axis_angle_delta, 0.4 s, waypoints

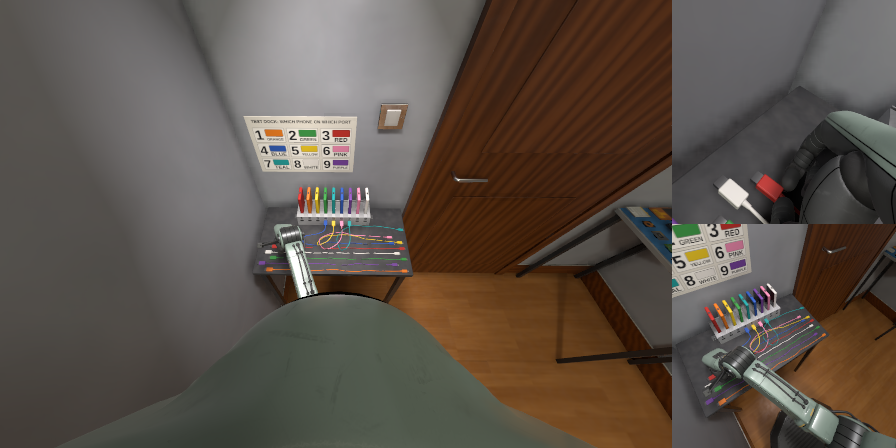R 584 259 781, -12 22 -97, 97 22 -7, 1, tips 22 41 128, 24 69 130, 8 52 86, -13 49 76. Base. Camera 103 2 1644, 58 1 -82, 2 -100 0

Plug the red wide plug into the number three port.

position: 0.1 0.0 1.7; rotation: -0.01 0.99 0.11 0.1; gripper: 0.0; thumb: 0.0 0.2 -0.1; index: 0.0 -0.1 -0.1; middle: 0.0 0.1 -0.4; ring: 0.0 0.1 -0.3
base: 0.0 0.0 0.0
